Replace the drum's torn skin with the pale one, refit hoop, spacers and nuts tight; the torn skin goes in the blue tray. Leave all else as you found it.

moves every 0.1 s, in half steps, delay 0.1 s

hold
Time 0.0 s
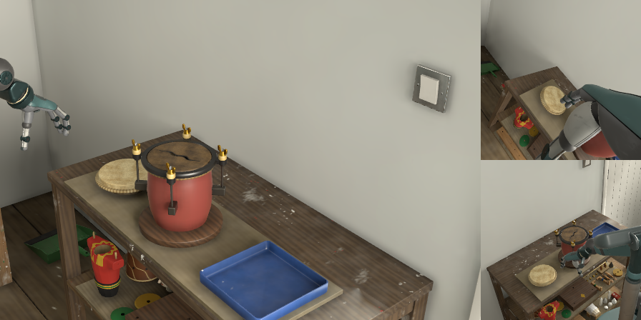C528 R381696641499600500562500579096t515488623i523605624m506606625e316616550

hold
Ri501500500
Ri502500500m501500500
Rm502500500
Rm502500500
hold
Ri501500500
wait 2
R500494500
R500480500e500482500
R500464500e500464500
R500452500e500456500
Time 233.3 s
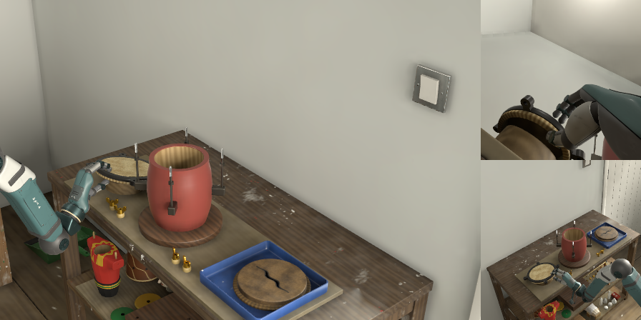C528 R412736668551512585506401510024t515523624i524562625m506561625e365680582

Ri500495500m500495500
Ri500495500m500495500
Ri500495500m500495500
Ri500494500m500495500
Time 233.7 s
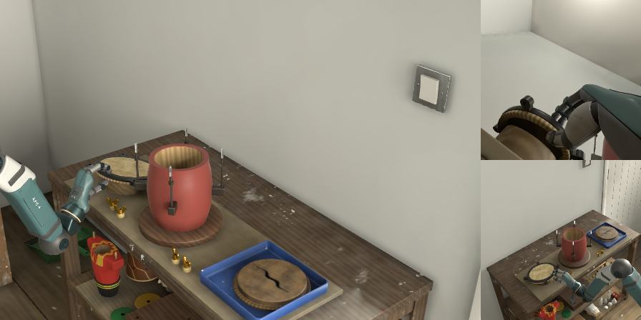C528 R412736668551512585506401510018t515522625i524556626m506555626e365680582

Rt501506499i500499499m500499499
Rt501514498i499498499m500498498
Rt502521495i498496497m499495496
Rt502523494i498491496m499491495
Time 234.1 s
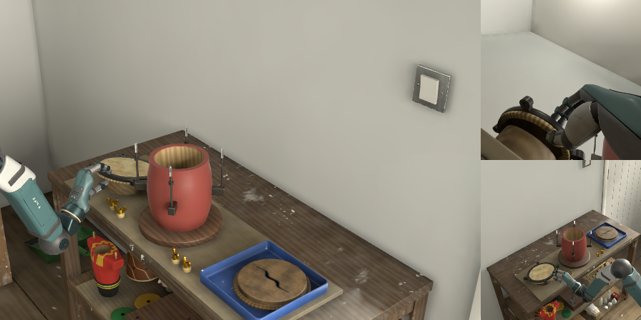C528 R412736668551512585506401510016t515523625i524555626m506554626e365680582

Ri498490496
Rt502522495i497488496m499488495
Rt502522494
Ri497489496
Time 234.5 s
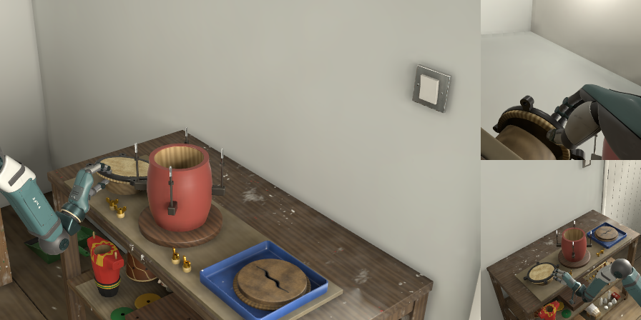C528 R412736668551512585506401510015t515525625i524555626m505554626e365680582

hold
hold
Rm501490494
hold
hold
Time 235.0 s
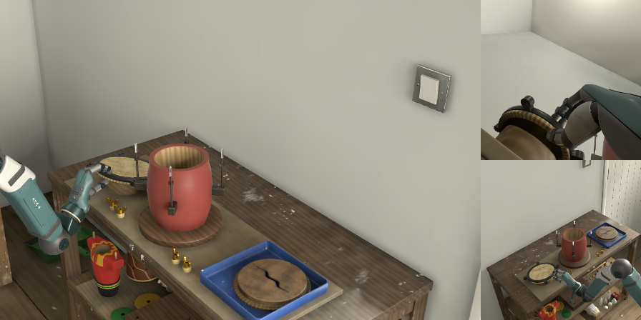C528 R412736668551512585506401510014t515524625i523554626m505554626e365680582

hold
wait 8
Ri498490496
hold
hold
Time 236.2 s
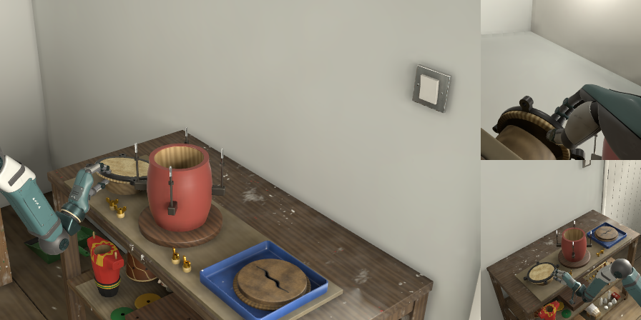C528 R412736668551512585506401510014t515525625i524554626m508554626e365680582

hold
hold
Rm497489495
hold
hold
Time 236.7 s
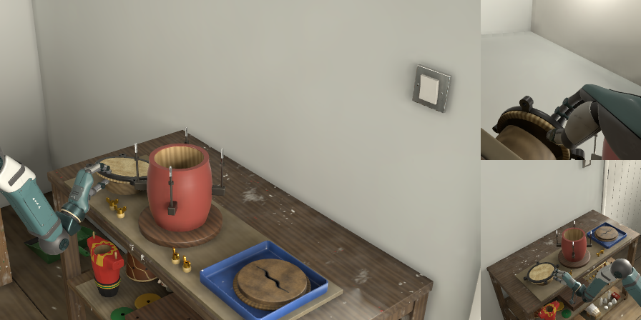C528 R412736668551512585506401510014t515525625i524554626m506554626e365680582

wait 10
Rt502523494
R500496500504500498500
R499490498511500495500
R499482498516500492500
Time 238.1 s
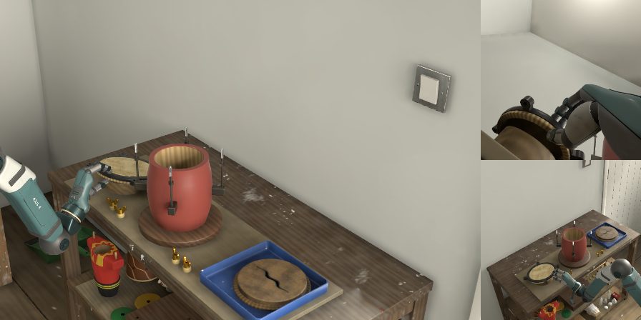C528 R412735668551510585505401509014t514524625i524554626m505554626e365680582

R499472498517500489500t502523494m501489494
R500466500515500490500t502522494
R500462500514500493500
R501460497514500493500
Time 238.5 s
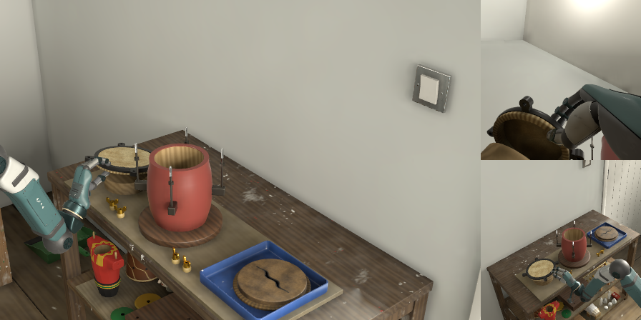C528 R412729668552497586499400498015t514525625i524554626m507554626e366682584

R501462497512500492500
R500470500510500493500
R500484500
hold
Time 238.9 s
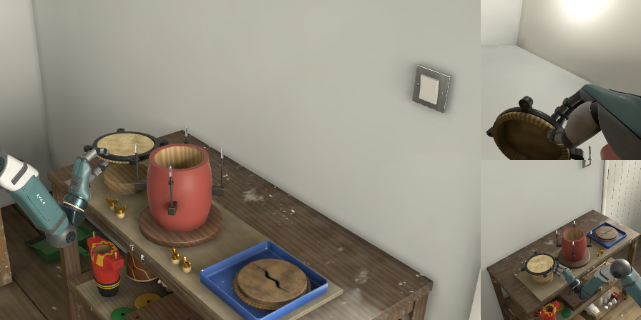C528 R412721667551488585494401490015t514525625i524554626m507554626e365681583

hold
Rm498488493
hold
hold
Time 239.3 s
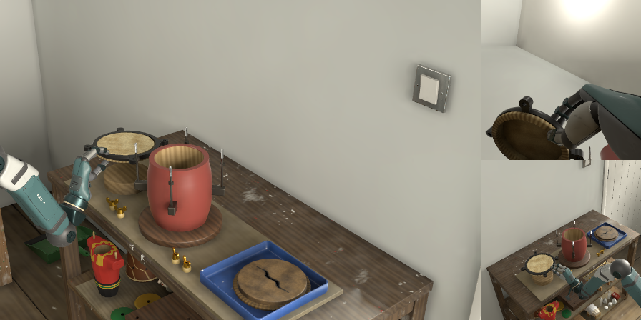C528 R412721667551488585494401490015t514525625i524554626m507554626e365681583

hold
R500474500502500499500
R500446500504500498500
R499424498505500497500
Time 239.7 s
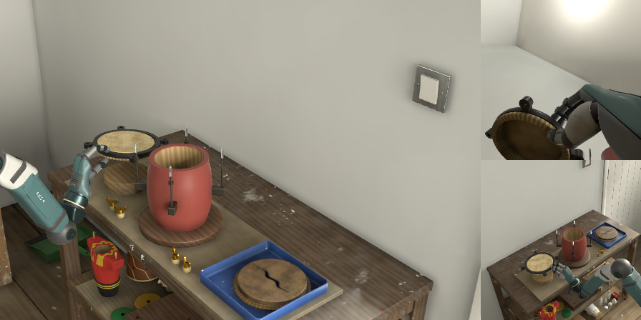C528 R412718667551488585494401489015t514525625i524554626m506554626e365680582

R499416498
R499410498505500497500
R501408497505500497500
R508416489505502497500t503522494
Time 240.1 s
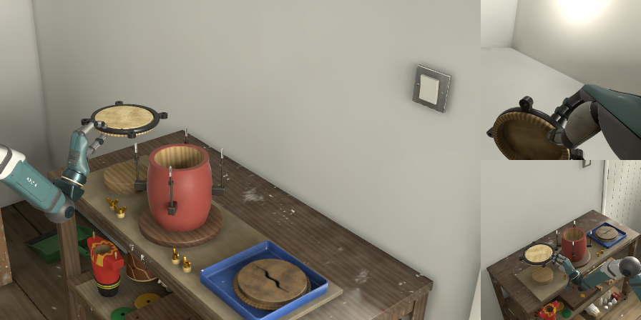C528 R412699667551484585492401486015t514525625i524554626m506554626e360672573

R516424474503506496500
R531450455503512496500
R542476441501514497500
R547492438501516497500t502522494
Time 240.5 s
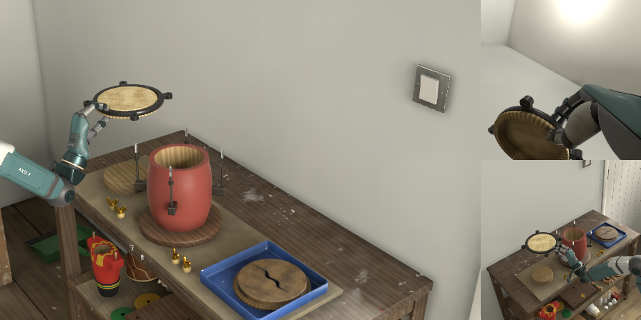C528 R417686660556482581489402485015t515525625i524554626m506554626e356667564

R548496435501516497500
R550500436499516498500
R552500435499518498500
R552498435499518498500
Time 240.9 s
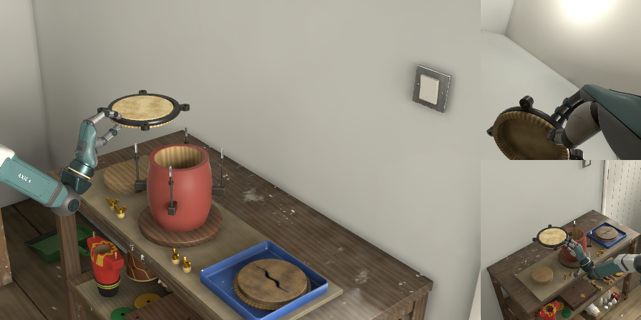C528 R427685646565482574487402488015t515525625i524554626m506554626e356665558

R550500436499518498500
R550500436501518497500
R552500435501518497500
R552500435500518500500
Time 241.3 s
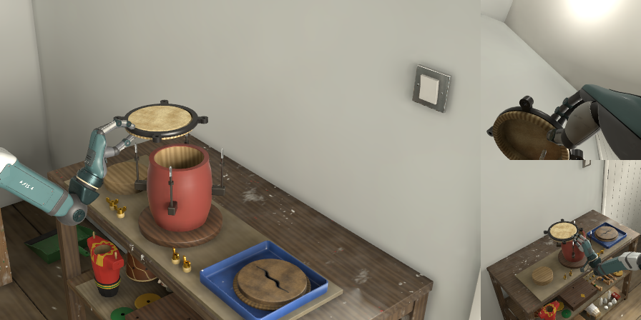C528 R437686633574481565484402490015t515525625i524554626m506554626e357664554

R548502440500516500500
R536518457499512498500
R523532475499508498500
R512524487
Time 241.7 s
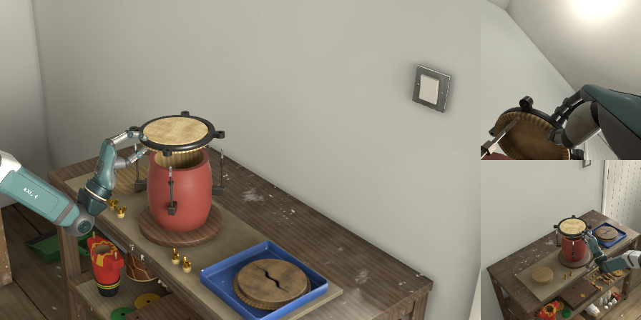C528 R446688622580482557483402493015t515525625i524554626m506554626e359664552

R505508493
hold
hold
hold
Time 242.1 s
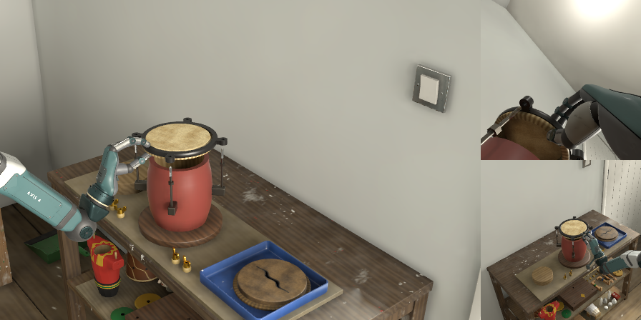C528 R447690621581482556483402493015t515525625i524554626m506554626e362665553

hold
hold
hold
hold
hold
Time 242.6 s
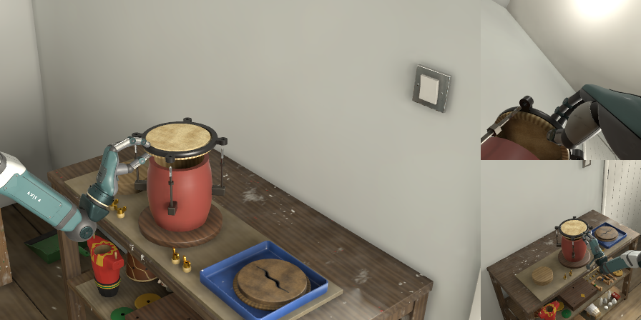C528 R447690621581482556483402493015t515525625i524554626m506554626e362665553

hold
Rm499488493
hold
R500502500
R500504500502498499500
R497506499503498501500
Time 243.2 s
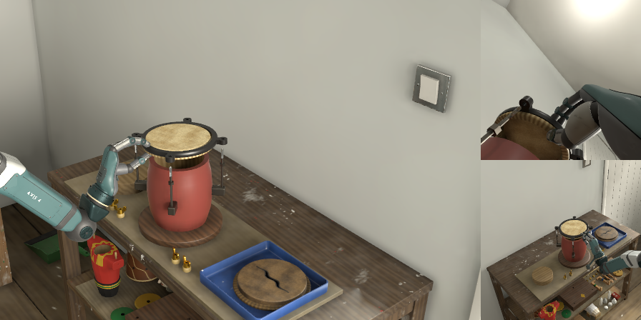C528 R447691621581482556483402493015t515525625i524554626m507554626e362665553

R499508498503498501500
R499510498t503522494
R500512500m498487493
R500514500
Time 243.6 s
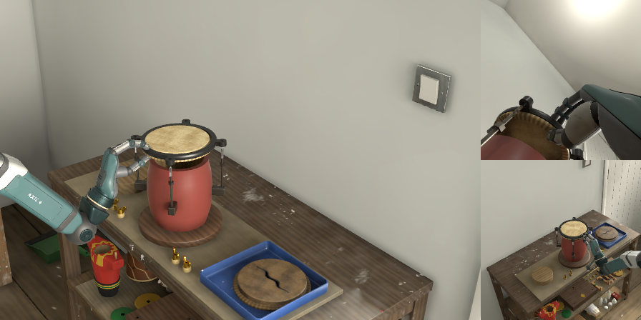C528 R447692621580482557484402491015t515525625i524554626m507554626e363665554

R500514500500500500500
R500514500i498491496
R500512500
R500510500
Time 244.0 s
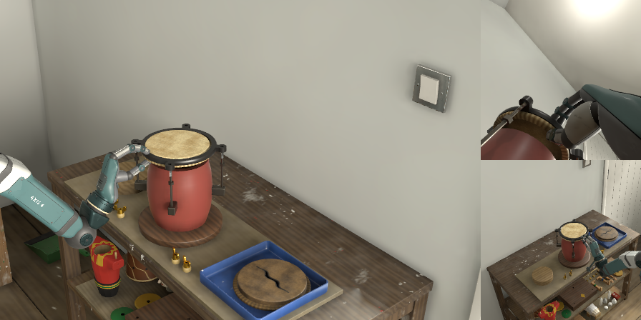C528 R447696621580482557484402492015t515524625i524554626m508554626e364666555

hold
R500500500
hold
Ri498491497
hold
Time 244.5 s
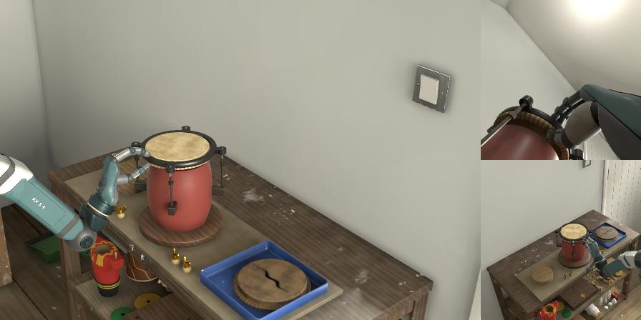C528 R447697621580482557484402492015t515524625i524554626m509554626e365667555

hold
Rm497487492
hold
Rm496486492
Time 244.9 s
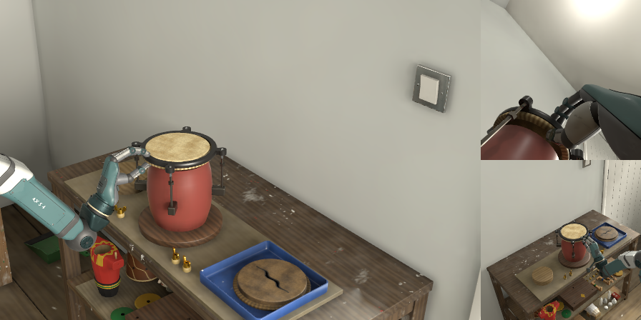C528 R447697621580482557484402492015t516524625i524554626m509554626e365667555

Rt501520495i498493497m496487493
R500504500503498501500t501517496i499494498m496489494
R500510500t501514497i499495498m499492496
R500512500t501513497i499496498m498493496
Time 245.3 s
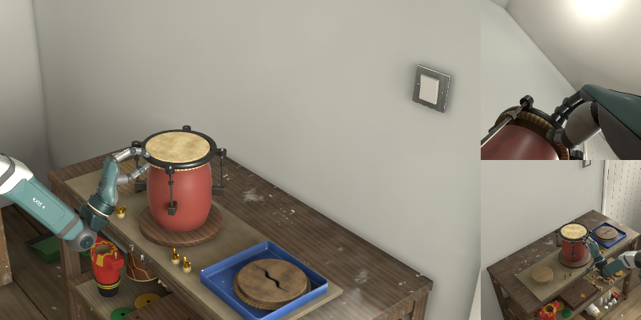C528 R447697621580482557484402491015t516524625i524555626m507554626e365667556

R500512500501498502500t500511498m500494497
R500512500t500510498i499496499
R500512500t501509498m500494497
hold
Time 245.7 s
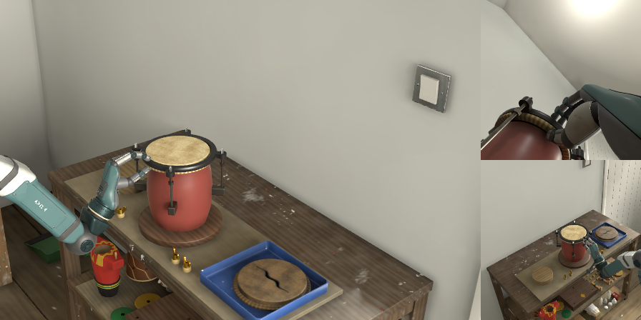C528 R447700621579483558486401490016t515524625i524555626m506554626e367668557

hold
R499500498i499497499
Rt502509499
hold
Rt502508499i499498499m499496498
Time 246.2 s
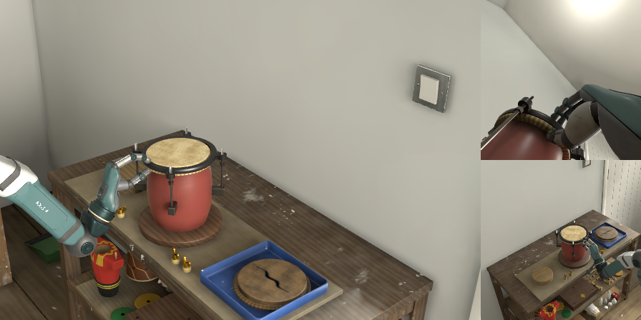C528 R447701621579483558486401490016t515523625i524554626m507554626e367668557

Rt501503499i500499499m500498499
Rt500499500i500501500m500501500
Rt500497500i500503500m500503500
Rt500496500i500505501m500505500
Rt500492499i500516500m500516499
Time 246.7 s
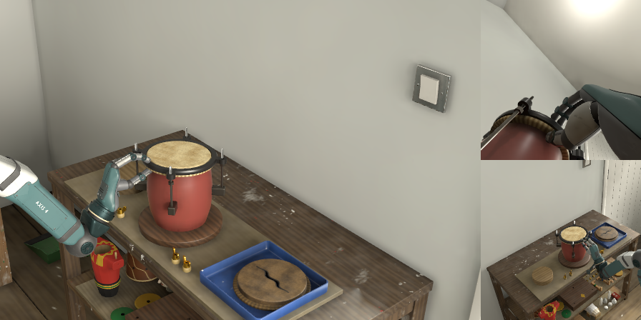C528 R447701621579483558486402490019t515521625i524555626m507555626e367668557

Rt501494499i500513500m500513500
Rm500510499
Rt501500500m500503500
R500502500496500505500t501502500
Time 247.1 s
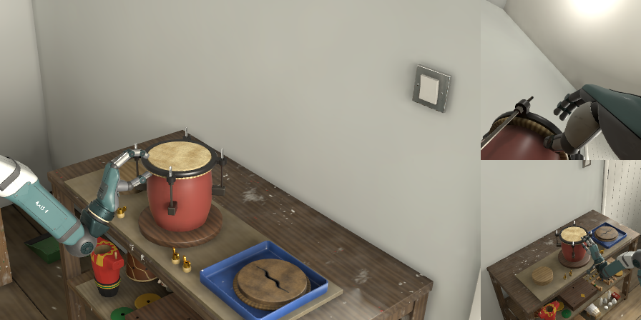C528 R447701621579483558486402490041t515513624i524569626m507569626e367668557

R501506502490500512500t501503500
R499508498487500518500t501503500
R495508496486500521500t500504500
R489506492484500522500t500505500
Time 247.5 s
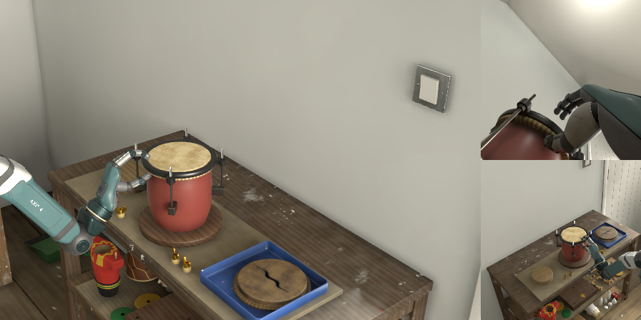C528 R447703621580492559493400496040t516515624i524570626m507570625e364666555

R487504491483500520500t499507500
R486496489484500522500
R486492489481500525500
R486488489481500525500t500502500
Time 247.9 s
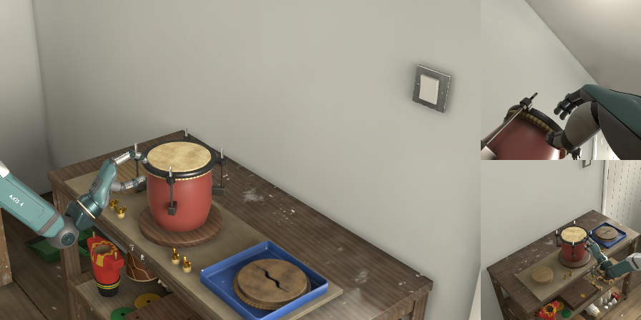C528 R444704619580512559509401508033t515522624i524570626m507570625e354661547

R486484489481500525500
R492490493489500517500
R495496496496500509500
R500500500499500503500
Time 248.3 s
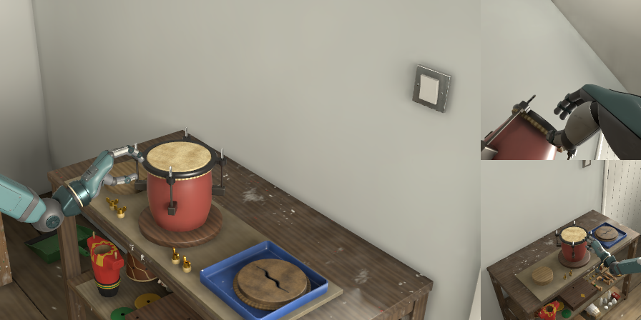C528 R441702617576531557525405519032t515523624i524570626m507570625e341659537

hold
hold
R501498502
R500490500e500490500
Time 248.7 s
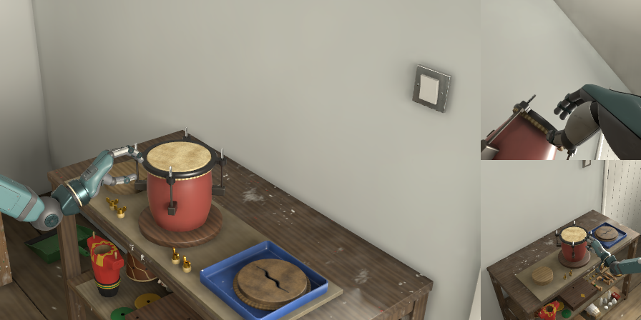C528 R441702617576532557526405519032t515523624i524570626m507570625e340659537

R500480500e500478500
R500470500e501468502
R500464500e501462502
R500456500e499458498
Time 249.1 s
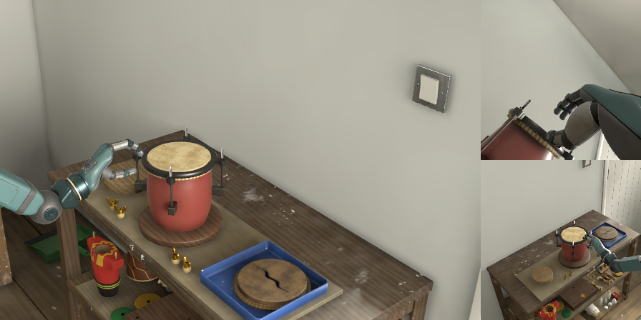C528 R441698617576532557526405519032t515523624i524570626m507570625e340655537

R500450500e495458496
R500450500e495458496
R500454500e496458497
R500458500e499458498
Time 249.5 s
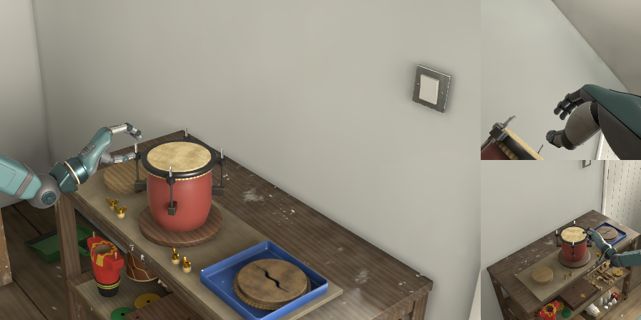C528 R441686617576532557526405519032t515523624i524570626m507570625e339646536

R500458500e500458500
R500458500e500458500
R500460500e500458500
R500460500e500458500
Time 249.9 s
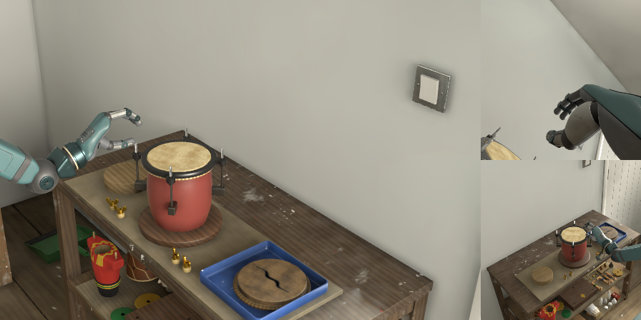C528 R441677617576532557526405519032t515523624i524570626m507570625e339636536

R500460500e500458500
R500462500e501460502
R500460500e500460500
R500458500e500460500
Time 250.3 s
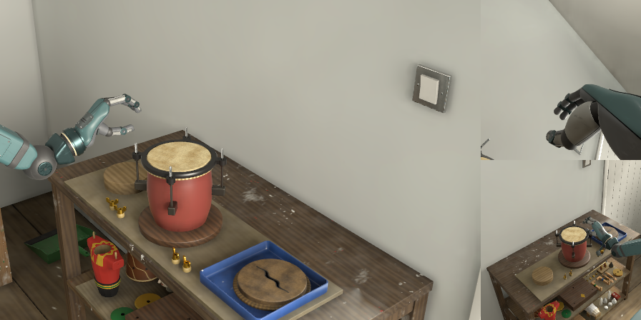C528 R441669617576532557526405519032t515523624i524570626m507570625e339628536

R500460500e500458500
R502460499e500458500
R502460499e500460500
R500460500e500460500
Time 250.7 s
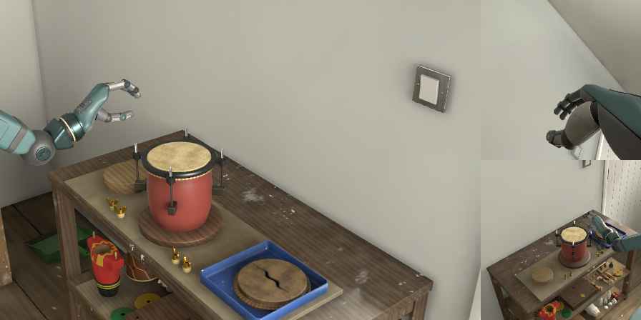C528 R441660617576532556526405519032t515523624i524570626m507570625e339619536

R500458500e500460500
R500458500e500460500
R500460500e500460500
R500462500e501460502
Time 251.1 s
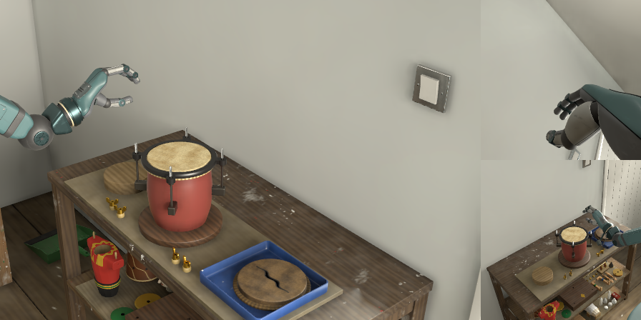C528 R441652617576532557526405519032t515523624i524570626m507570625e339610536

R500460500e500460500
R500460500e500460500
R500460500e500460500
R500462500e500460500
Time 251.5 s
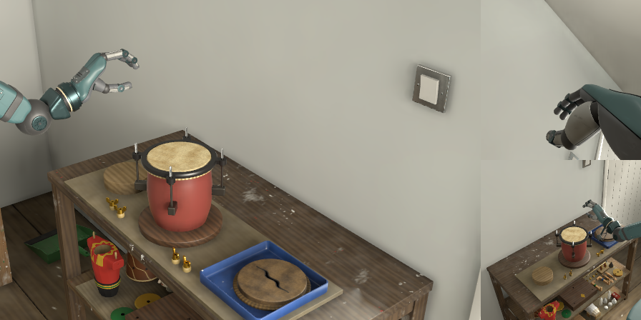C528 R441642617576532557526405519032t515523624i524570626m507570625e339601536

R500466500e503460501
R500472500e507460505
R500482500e506472504
R500492500e503488501
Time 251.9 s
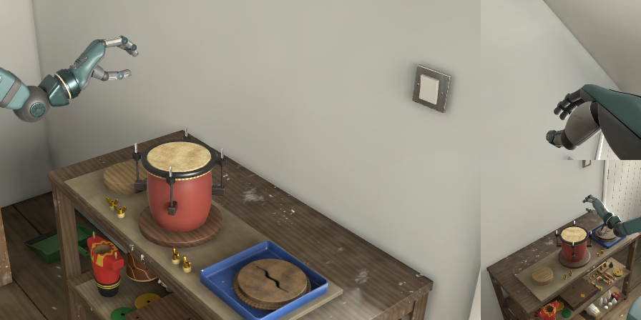C528 R441635617576532557526405519032t515523624i524570626m507570625e340593537

hold
hold
B502500500
B511500500
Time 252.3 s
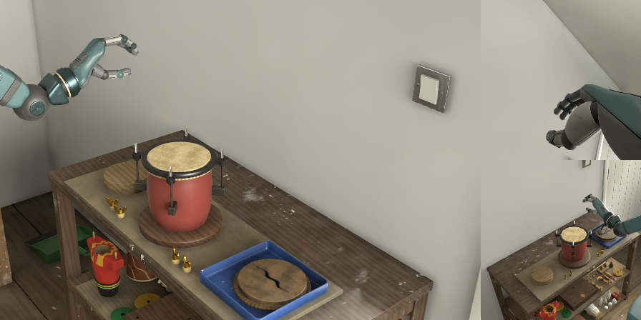C528 R441635617576532557526405519032t515523624i524570626m507570625e340591537

B525500500
B540500500
B550500499
B555500499
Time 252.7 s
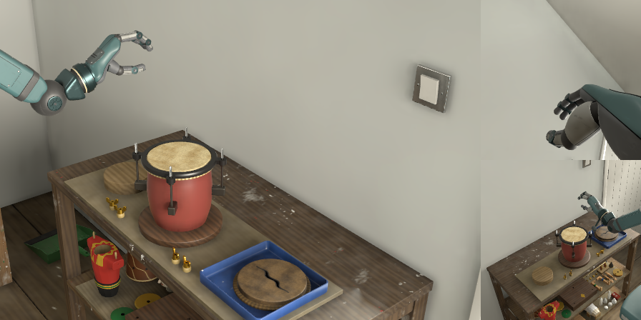C528 R451635625576532557526405519032t515523624i524570626m507570625e348591543

B555500499
B549500500
B539500500
B524500500
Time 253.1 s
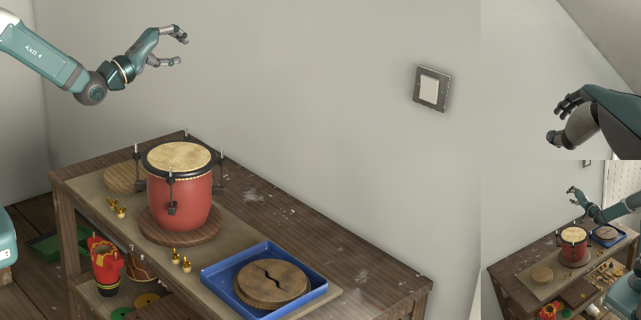C528 R469635639576533556526405519032t515523624i524570626m507570625e365591558

B509500500
hold
hold
hold
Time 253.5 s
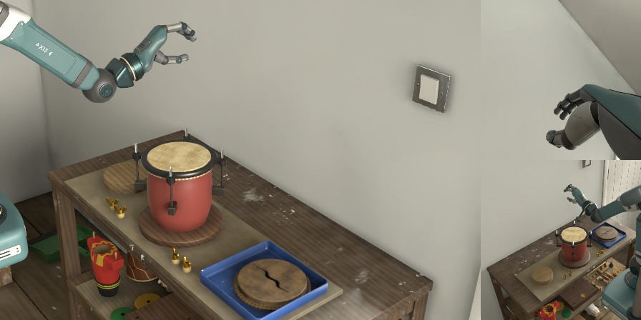C528 R471635641576532556526405519032t515523624i524570626m507570625e370591562

hold
hold
R498516483494502510500t500498500i500502500m500502500
R499534467486506521500
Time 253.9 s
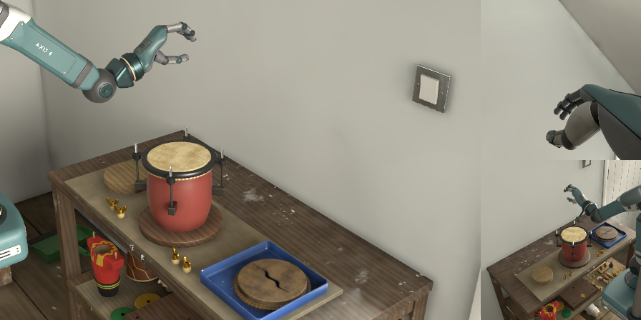C528 R471635641576533556527406520032t515523624i524570626m507570625e370591562

R496552448478508531500
R496566435472512541500
R497576423466514549500
R498584418466516553500
